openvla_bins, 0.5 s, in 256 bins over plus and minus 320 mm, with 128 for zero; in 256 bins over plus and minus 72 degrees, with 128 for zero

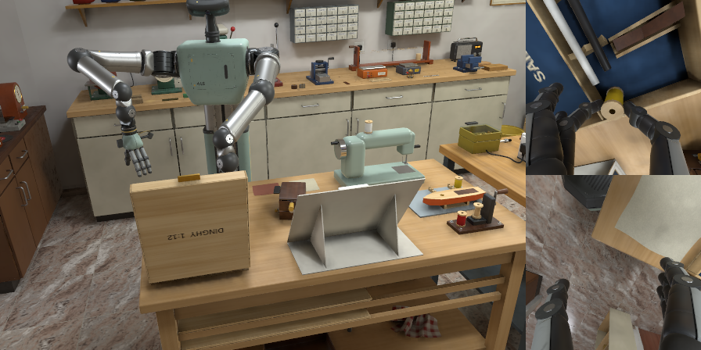R -526 -34 1878, 6 91 41, 66 27 -70, 126, tips 0 -75 145, 23 74 147, 0 74 147, -23 74 147. L -118 175 1642, 1 95 32, 33 -31 89, 25, tips 0 22 145, 23 -77 145, 0 -21 147, -23 -77 145. Base. Camera 1675, -4 -91 -41

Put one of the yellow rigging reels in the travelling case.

128 128 128 128 128 128 255 128 128 128 128 128 128 128 128 128 128 128 128 128 128 128 128 128 128 76 128 131 128 128 124 126 128 125 128 128 124 126 128 128 128
